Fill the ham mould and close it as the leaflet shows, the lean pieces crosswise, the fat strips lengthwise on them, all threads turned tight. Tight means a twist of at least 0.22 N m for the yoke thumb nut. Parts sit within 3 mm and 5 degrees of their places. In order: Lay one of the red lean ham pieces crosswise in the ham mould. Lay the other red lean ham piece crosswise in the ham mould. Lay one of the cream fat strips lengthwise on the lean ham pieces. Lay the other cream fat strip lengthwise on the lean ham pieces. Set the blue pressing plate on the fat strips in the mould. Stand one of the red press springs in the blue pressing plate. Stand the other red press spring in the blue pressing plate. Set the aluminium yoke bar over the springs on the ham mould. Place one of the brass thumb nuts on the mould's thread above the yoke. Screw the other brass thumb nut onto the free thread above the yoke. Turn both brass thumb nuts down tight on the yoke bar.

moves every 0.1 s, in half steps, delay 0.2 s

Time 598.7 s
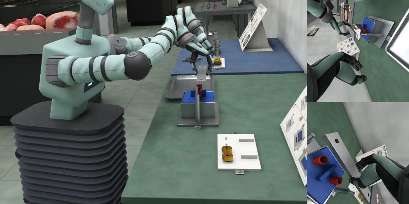C518 R537594620495594465599500486026t513521604i520560605m506560605e480572576 L556589686561579502497500600022t513478605i520444605m506443606e504591764

R494512504
hold
hold
hold
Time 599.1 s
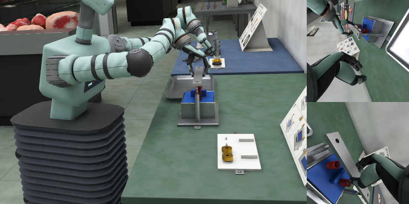C518 R535597626495594465599500486026t513521604i520560605m506560605e481572580 L556589686561579502497500600022t513478605i520444605m506443606e504592764

hold
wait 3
R497496497
hold
hold
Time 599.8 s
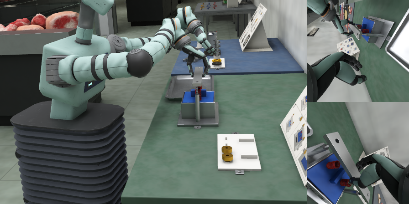C518 R535598626495594466599500486026t513521604i520560605m506560605e481572579 L556589686561579502497500600022t513478605i520444605m506443606e504592764

hold
R496496499
R496502499499500502500e504514506
R494506500e504516506
R496506500
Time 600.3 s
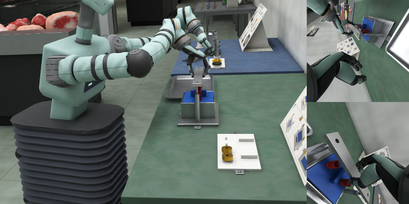C518 R535598626495594465599500486026t513521604i520560605m506560605e481572579 L556589686561579502497500600022t513478605i520444605m506443606e504592764

R496504499
R496506499500502500500t502530488i498484495
R496508499
R496508499
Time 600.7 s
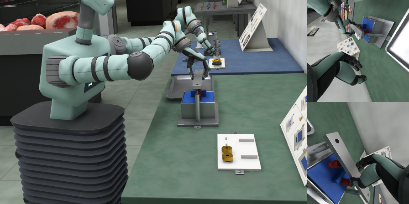C518 R535600626494594465599501486026t513521604i520560605m506560605e481574579 L556589686561579502497500600022t513478605i520444605m506443606e504592764

R496506499
R496504499
R496506499
R496506499
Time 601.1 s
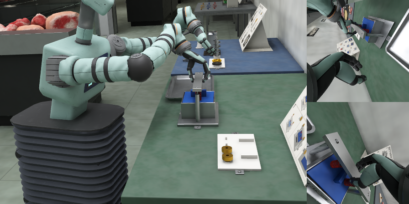C518 R535603626494594465599501485026t512521604i520560605m506560605e481576579 L556589686561579502497500600022t513478605i520444605m506443606e504592764

R496506499
R496508499
hold
hold
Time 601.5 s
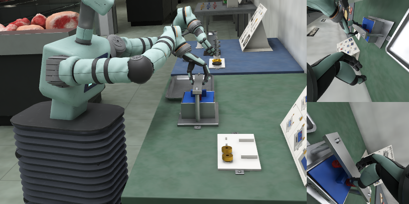C518 R535605626494594465599501485026t512521604i520560605m506560605e481577579 L556589686561579502497500600022t513478605i520444605m506443606e504592764

hold
R496496499t501520493i499489497m499490497
Rt500505499i500497500m500498500
Rt500499500i500501500m500501500
Rt500499500i500501500m500501500
Rt500499500i500502500m500502500
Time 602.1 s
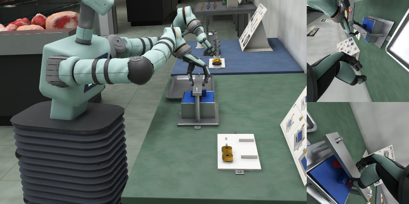C518 R535606626494594465599501485028t512520604i520561605m506561605e481578579 L556589686561579502497500600022t513478605i520444605m506443606e504592764

Rt500498500i500502500m500502500
Rt500492500i500507500m500506500
Ri500506500
Rt500495500i500502500m499502500
hold
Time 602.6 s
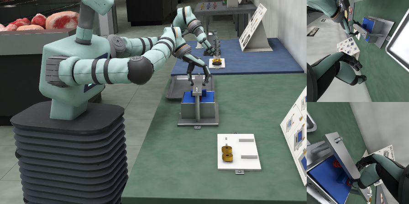C518 R535606626494594465599501485036t512516604i520564605m506565605e481578579 L556589686561579502497500600022t513478605i520444605m506443606e504592764

Rt501500500
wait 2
R496478499
R497458497t500499500i500501500m500501500
R499438480503498499500e495478492
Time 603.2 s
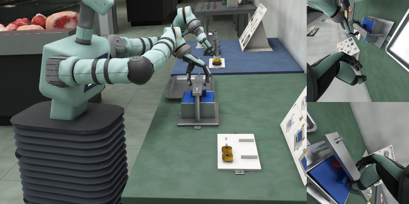C518 R535606626494594465599501485043t513512604i520567605m505567605e481578579 L556589686561579502497500600022t513478605i520444605m506443606e504592764

R502428460504496500500e489484477
R505458429506494500500e481514454
R508494405511492500500e472550436
R509514395511492498500e467566434
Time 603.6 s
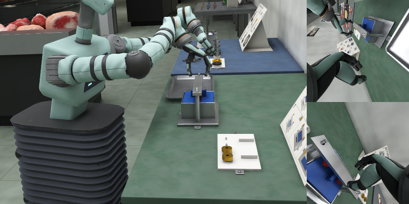C518 R535594622494594467599501486044t513511604i520567605m505567605e480572576 L556589686562579501497501600022t513478605i520444605m506443606e504592764

R511522395511492500500e463568439
R510524397511492500500e462560447
R510524399511492500500e459554455
R508524398511492500500
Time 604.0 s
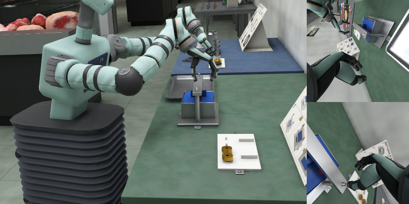C518 R538596600496597475600502493044t513511604i520567605m505568605e472584562 L556589686561579502497500600022t513478605i520444605m506443606e504592764

R508524396509492499500
R510526397509492499500
R510526397511492498500
R510524399511492498500
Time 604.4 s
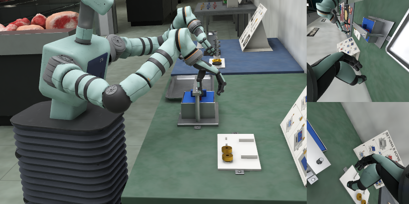C518 R541601580498598483600502499044t513511604i520567605m505568605e463594552 L556589686562579501497500600022t513478605i520444605m506443606e504592764

R510524399511492500500
R510526399509492499500
R508530403509492499500
R506536419509494499500
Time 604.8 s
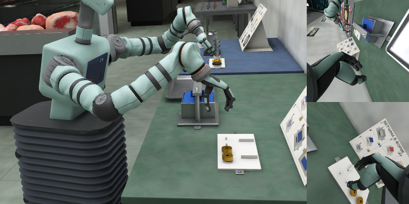C518 R544609555499600493600502506044t513511604i520567605m505568605e457598547 L556589686561579502497500600022t513478605i520444605m506443606e504592764

R506542438507494498500
R502538465
R500528487
R499512497
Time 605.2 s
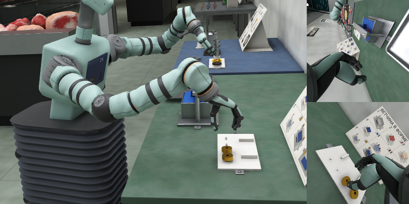C518 R546617536500600500599500511044t513511604i520567605m505568605e457598547 L556589686562579502497500600022t513478605i520444605m506443606e504592764

hold
hold
hold
hold
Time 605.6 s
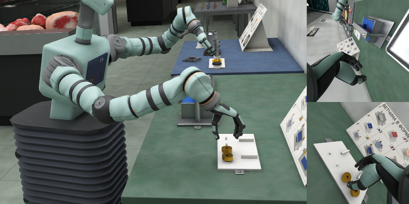C518 R547622534500600500599500512044t513511604i520567605m505568605e457600548 L556589686562579502497500600022t513478605i520444605m506443606e504592764

hold
hold
R498496506
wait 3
R497512501
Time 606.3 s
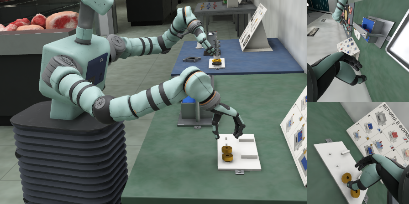C518 R547622535500600500599500512044t513511604i520567605m505568605e457600548 L556589686561579502497500600022t513478605i520444605m506443606e504592764

R497526501
R497532501
R497532501
R496528500
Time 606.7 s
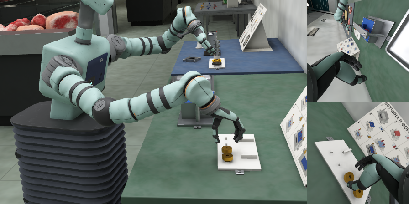C518 R547626535500600500599500512044t513511604i520567605m505568605e456602548 L556589686561579502497500600022t513478605i520444605m506443606e504592764

R496520500
R497508503
hold
hold
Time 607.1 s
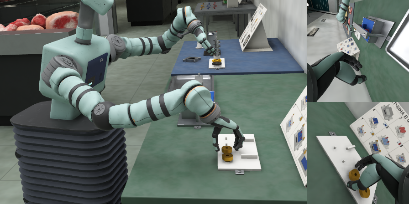C518 R547632535500600500599500512044t513511604i520567605m505568605e455605548 L556589686561579502497500600022t513478605i520444605m506443606e504592764

Rt500503500i500497500m500497500
Rt500509500i500491500m500491500
Rt500502500i500499500m500499500
Rt500507499i499497499m500497499
Rt500503500i500495500m500496500
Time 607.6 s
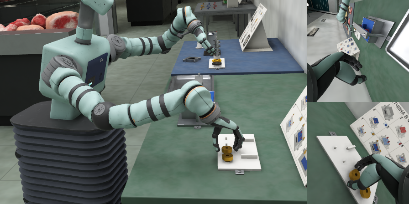C518 R547632535500600500599500512038t513514604i520564606m505564605e455605549 L556589686561579502497500600022t513478605i520444605m506443606e504592764

Rt500503500i500495500
Rt500503500i500496500m500496500
Rt500501500i500499500m500499500
Rt500508499i500497500m500497499
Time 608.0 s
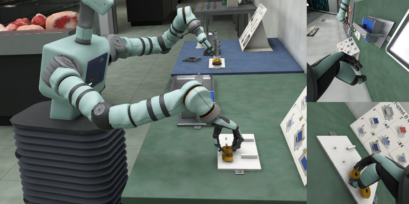C518 R547632535500600500599500512029t513518604i520559605m505560605e455605549 L556589686561579502497500600022t513478605i520444605m506443606e504592764

Rt501514497i499494499m500494498
Rt501516496i499493498m500493497
Rt501516496i499492498m500490497
Rt501513497i499493498m500492498
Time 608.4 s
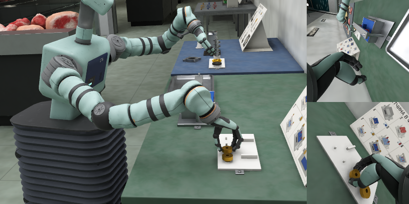C518 R547632535500600500599500512026t513520604i520557605m505559605e455605549 L556589686561579502497500600022t513478605i520444605m506443606e504592764

Rt500510498i499495499m500493499
Rt500511498m500494498
R497494501
R498482499
R497466503
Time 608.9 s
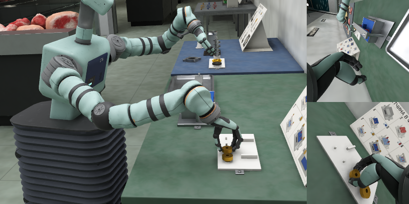C518 R547632535500600500599500512025t513520604i520556605m505559606e455605549 L556589686562579502497500600022t513478605i520444605m506443606e504592764

R496450518
R495438537t500512497
R492444563t501514496i500494498m500493497
R491456586t501516495i500493498m499492497
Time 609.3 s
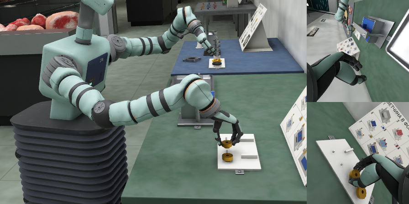C518 R547626536500600500599500512025t513520605i520556605m506559605e456603548 L556589686561579502497500600022t513478605i520444605m506443606e504592764

R492460595i499493498m499491497
R492460597
R492462597
R491462599e527496520
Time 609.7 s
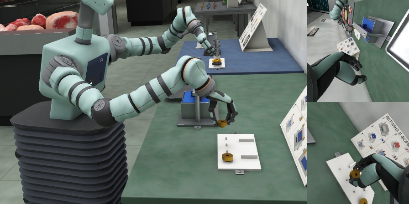C518 R546617551500600499599500512024t513521604i520556605m505559605e456602548 L556589686561579502497500600022t513478605i520444605m506443606e504592764

R492460597
R492460595
R492460597
R490462596
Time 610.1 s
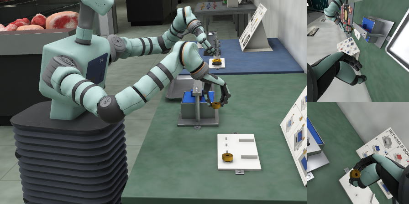C518 R544608575500600499599500512024t513521604i520556605m505559605e461600551 L556589686561579502497500600022t513478605i520444605m506443606e504592764

R491460595
R491460595
R490460596e538472546
R492462595e538472553
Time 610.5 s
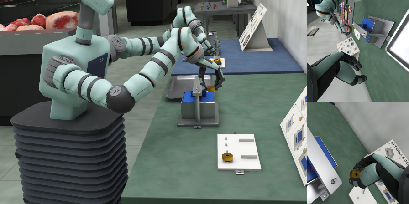C518 R543601594500600499599500511024t513521604i520556605m505559605e468594557 L556589686561579502497500600022t513478605i520444605m506443606e504592764

R492462595e537466554
R491460595e534464557
R491460595
R491462595
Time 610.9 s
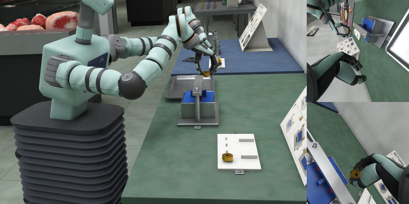C518 R541592618500600499599500512024t513521604i520556605m505559605e476586568 L556589686561579502497500600022t513478605i520444605m506443606e504592764

R488476596
R490494590
R492524567
R494550540
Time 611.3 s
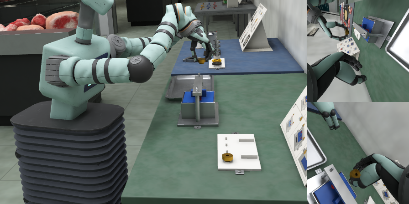C518 R540585640499600499599501512024t513521604i520556605m505559605e482577582 L556589686561579502497500600022t513478605i520444605m506443606e504591764

R496546516
R497530503t500513497i500494499m500493498e500534504
R496514499t499511497i500495499
Rt499511498m501494498
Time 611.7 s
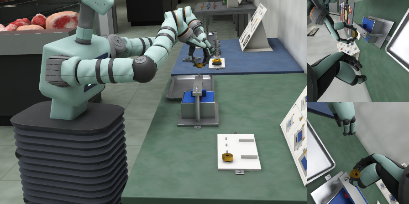C518 R539594651500600500599500512024t513521604i520556605m505559605e484580588 L556589686561579502497500600022t513478605i520444605m506443606e504592763

hold
R496496499t500511498
hold
hold
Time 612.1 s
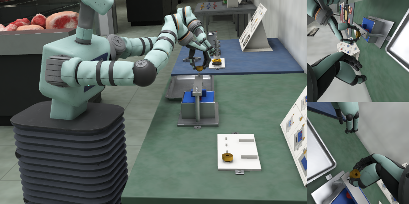C518 R539596651500600500599500512025t512520604i520556605m506559605e484583588 L556589686562579502497500600022t513478605i520444605m506443606e504591764

R496496499
hold
R495496496t502512497i499496499m499493498
hold
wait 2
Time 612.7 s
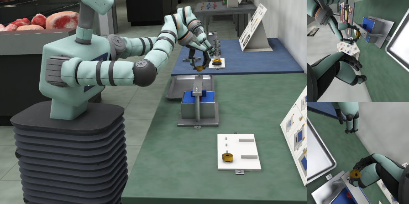C518 R539596651500600500599500512025t512520604i520556605m506559605e484583588 L556589686561579502497500600022t513478605i520444605m506443606e504592764

R496498499
R496504500
R494506500
R494506500499500502500
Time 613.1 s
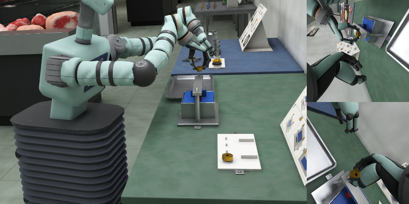C518 R539596651500600500599500512025t513520604i520556605m505559605e484583588 L556589686561579502497500600022t513478605i520444605m506443606e504592764

R496506499
R498508499t501512497i499495499
R496508499t501514496i499494498m500492497
R496506499t501516496i499493498m500491497
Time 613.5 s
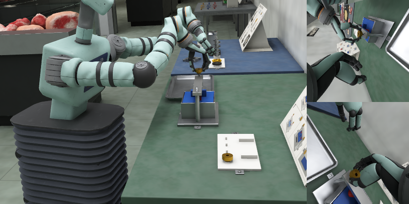C518 R538598651499600499599501512025t513520604i520556605m505559605e484584588 L556589686561579502497500600022t513478605i520444605m506443606e504591764

hold
hold
hold
Rt500509498i499495499m500494499
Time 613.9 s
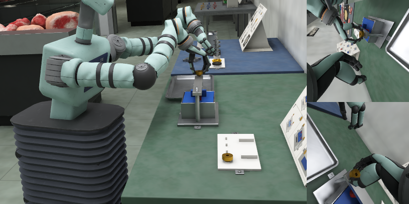C518 R538600651499600500599501512024t513521604i520556605m505559605e484586587 L556589686561579502497500600022t513478605i520444605m506443606e504592764

Rt500502500i500499500m500499500
Rt500499500i500501500m500501500
Rt500499500i500501500m500501500
Rt500498500i500502500m500502500
Rt500498500i500502500m500502500
Rt500494500i500507500m500506500
Rm500504500
hold
Rt499499500
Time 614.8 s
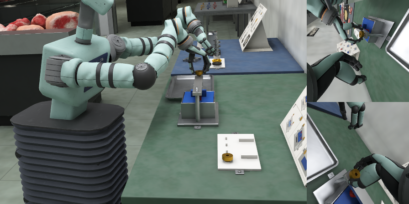C518 R538600651499600499599501512033t513517605i520561606m505563606e484586587 L556589686561579502497500600022t513478605i520444605m506443606e504592764

Rm500500499
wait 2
R496478499
R498456495t500498500i500502500m500502500
R498436478
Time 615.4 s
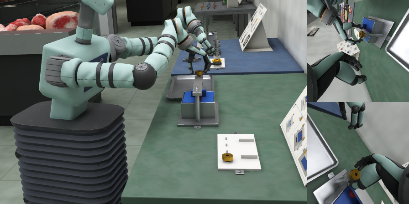C518 R538600651499600499599501512040t513513605i520566605m505566605e484586587 L556589686561579502497500600022t513478605i520444605m506443606e504592764

R498430454501502498500
R500458425501504498500
R501492404500506500500e481516442
R502512396500508500500e476532438
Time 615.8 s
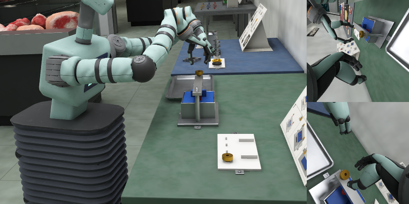C518 R538590648499600500599501512043t512512605i521567605m505567605e483578585 L556589686561579501497501600022t513478605i520444605m506443606e504591764

R503520394500506500500e472534438
R502522396500506500500e468534441
R501520398498506499500e468534448
R501520398498506499500
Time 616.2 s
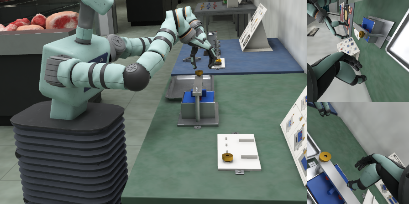C518 R540590624500600500600500506043t512512605i521567605m505567605e477583570 L556589686561579501497500600022t513478605i520444605m506443606e504592764

R502522396499506502500
R502522396500506500500
R502520396500506500500
R501520398500506500500
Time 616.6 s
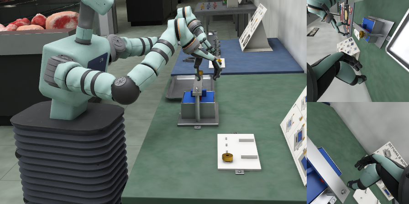C518 R541596601499600500600501502043t512512605i521567605m505567605e469589558 L556589686561579501497500600022t513478605i520444605m506443606e504592764

R501522398498508499500e470526476
R501522398498506499500
R504520397500506500500
R503520399500506500500
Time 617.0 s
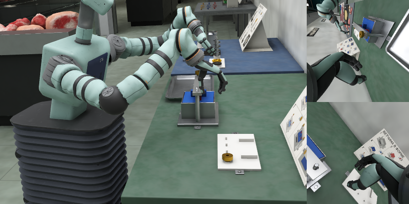C518 R542601578500600500600500497043t512512605i521567605m505567605e461594550 L556589686562579501497500600022t513478605i520444605m506443606e504592764

R501520398498506499500
R501522398498508499500
R501522398498508499500
R503522401500506500500
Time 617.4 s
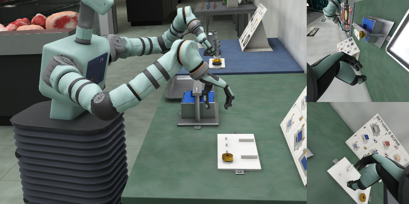C518 R543606554499600500600501493043t512512605i521567605m505567605e456597546 L556589686561579502497500600022t513478605i520444605m506443606e504592764

R504524403500506500500
R503534418499506497500
R500542436
R499536461498502499500
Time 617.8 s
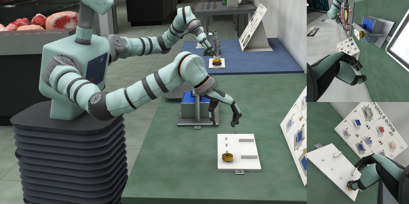C518 R544612531499600501599501488043t512512605i521567605m505567605e455596545 L556589686562579502497500600022t513478605i520444605m506443606e504592764

R499528487
R498514499
hold
hold
